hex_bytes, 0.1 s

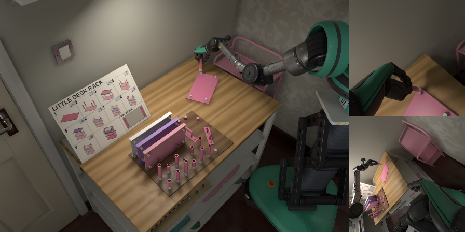R 773 898 1157, -86 13 -50, -26 72 64, 96, tips 15 -12 123, 21 106 124, 4 106 125, -13 107 122, -28 104 102. L 149 1046 1387, -4 100 4, 66 6 -75, 2, tips 15 -37 124, 22 -49 123, 7 -60 125, -10 -43 56, -22 -42 51. Base. Camera 1152, -1 74 68, 100 1 0

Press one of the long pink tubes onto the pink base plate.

8008008008008008000008008008008008008008008008008008008008008008007FD801808800800800FFF800800800800800800800800800800800800800800800800800800
